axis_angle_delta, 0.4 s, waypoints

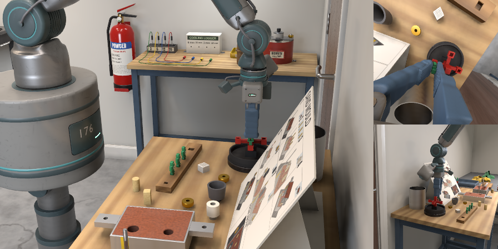R 609 89 100, 0 0 -100, -25 97 0, 9. Camera 912 -981 582, -38 84 -38, 91 40 -3

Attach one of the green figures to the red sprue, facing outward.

position: 0.0 0.0 -0.6; gripper: 0.8
